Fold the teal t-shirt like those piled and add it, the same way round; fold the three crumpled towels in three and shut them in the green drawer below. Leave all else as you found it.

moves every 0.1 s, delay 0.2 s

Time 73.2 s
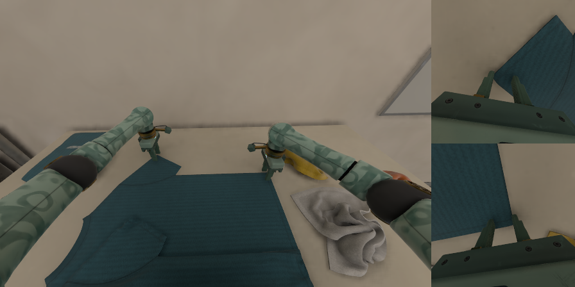C539 R555626349500600500498500600037e591568287 L428626376500600500503500400038e414568305 E507540

R500502500 L500503500
R500502500 L500502499
R500502499 L500502499
R500503499 L500502500
R500503500 L500503500
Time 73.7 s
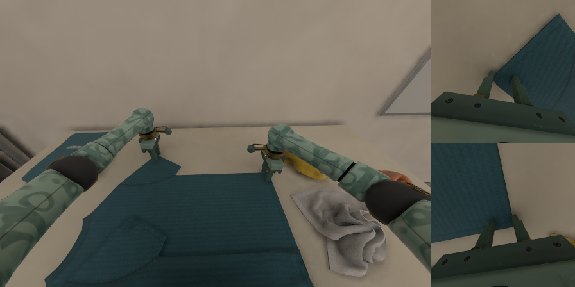C539 R555627349500600500498500600037e590569286 L428628376500600500502500400038e415568305 E507540

R500503500 L500503500
L500503500
L500503500
hold
hold
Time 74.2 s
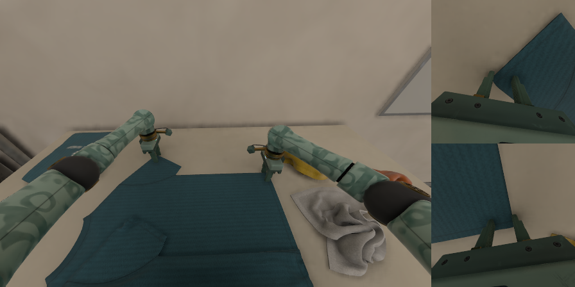C539 R555628350500600500498500600037e590569287 L428629377500600500502500400038e416569306 E507540

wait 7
R500503499500500500492 L500503499500500500492
R500503497 L500503497
R500503495500500500492 L500503495500500500492
R501503493 L500503493
R501503494500500500492 L500503493500500500492
